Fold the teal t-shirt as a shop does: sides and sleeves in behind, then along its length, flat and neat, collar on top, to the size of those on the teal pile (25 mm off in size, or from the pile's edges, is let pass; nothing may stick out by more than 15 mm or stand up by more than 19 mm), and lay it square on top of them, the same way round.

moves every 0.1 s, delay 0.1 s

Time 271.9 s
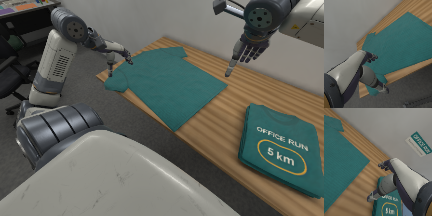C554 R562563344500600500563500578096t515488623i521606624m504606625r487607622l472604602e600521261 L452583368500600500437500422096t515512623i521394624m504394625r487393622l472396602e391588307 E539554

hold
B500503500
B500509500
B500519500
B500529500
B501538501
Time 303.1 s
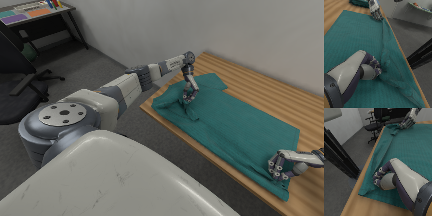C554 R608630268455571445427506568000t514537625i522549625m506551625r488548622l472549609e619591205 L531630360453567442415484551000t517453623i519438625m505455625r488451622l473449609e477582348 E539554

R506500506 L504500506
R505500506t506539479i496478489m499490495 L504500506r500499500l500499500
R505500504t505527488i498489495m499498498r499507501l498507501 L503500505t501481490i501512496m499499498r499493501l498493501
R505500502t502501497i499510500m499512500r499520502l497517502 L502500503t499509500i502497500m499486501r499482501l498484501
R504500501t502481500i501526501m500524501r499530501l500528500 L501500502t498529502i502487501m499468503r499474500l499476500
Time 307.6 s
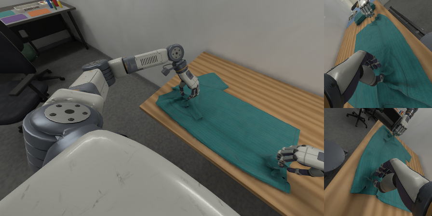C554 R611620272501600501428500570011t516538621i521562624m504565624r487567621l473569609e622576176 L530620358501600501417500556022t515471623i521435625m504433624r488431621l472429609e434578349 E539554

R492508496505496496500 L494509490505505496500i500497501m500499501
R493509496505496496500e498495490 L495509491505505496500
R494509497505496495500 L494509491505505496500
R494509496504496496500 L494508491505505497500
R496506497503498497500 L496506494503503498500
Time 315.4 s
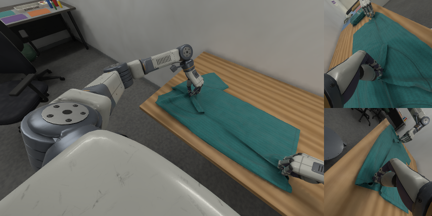C554 R617630270509599511423500564000t514544625i522546624m507553627r487547622l473549609e620576172 L541628370496600495423500563000t514461625i521451625m504450626r488453622l472451609e456581351 E539554

R503502500 L505502505
R501501500
hold
hold
hold
hold
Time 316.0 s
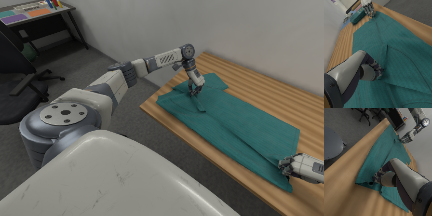C554 R618630270509599511423500564000t514544625i522546624m507553627r487547622l473549609e620576172 L542628371495600494423500563000t514461625i521451625m504450626r488453622l472451609e458580351 E539554

hold
Rt505536481i496485492m498487493r500502500l499501500 Lt506463481i497519491m501511494r500498500l500498500
Rt503516492i499499498m498498496r499511501l498508501 Lt504482491i499503497m501499497r499489501l498491501
Rt502490499i500517502m499510498r499522502l498516501 Lt502506498i500486500m501488500r499478502l499481501
Rt502479500i500519501m502510498r499523501l500517500 Lt501516500i500480500m500482501r500484500l500480500
Rt502474501i499518501m501515499r501513499 Lt502519501i499480500m501483500r501492499
Rt501484500i499511500m500510500l501507499 Lt500513501i499489500m501490499r501495498l501494499
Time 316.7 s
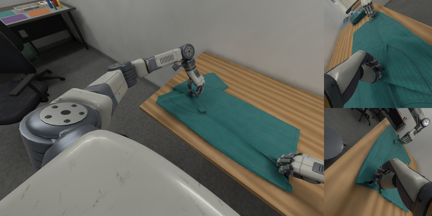C554 R618630270509599511423500564014t515533624i522561625m504563625r486569623l471565610e620576172 L542628371495600494423500563018t515469624i521436625m503436626r487435623l472432610e458580351 E539554

Rt500495500m500505500l501505499 Lt500504500i500497500m501497499
Rt500501500 Li500501500
Rl500502500 Lt500499500m500501500
hold
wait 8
R501496500 L500497500
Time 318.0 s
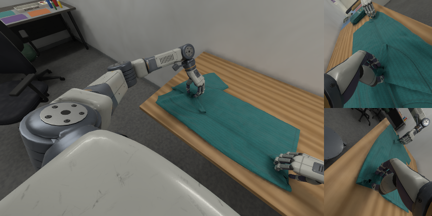C554 R618630270509599511423500564030t515524624i521569625m504570625r487570622l472572609e620576172 L542628371495600494423500563031t515476624i521431625m504431625r488431621l472428609e458580351 E539554

R501489500 L500490500
R501483499 L500484500
R500481499 L499482500
R500481499 L499482500
R500481500 L500482501
